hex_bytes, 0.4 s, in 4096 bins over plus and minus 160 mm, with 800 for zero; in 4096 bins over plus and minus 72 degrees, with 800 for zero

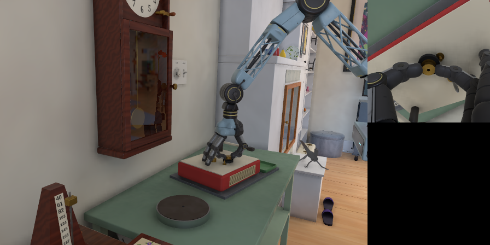R 199 372 1140, 1 100 0, -97 1 -26, 20, tips 0 -23 157, 30 102 173, 0 20 160, -30 96 176. Camera 1220, 0 19 98, 100 -2 0

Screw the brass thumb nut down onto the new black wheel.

8057FD7FE7FF7FF6C2D7A8007D0808800800800800835805800800800
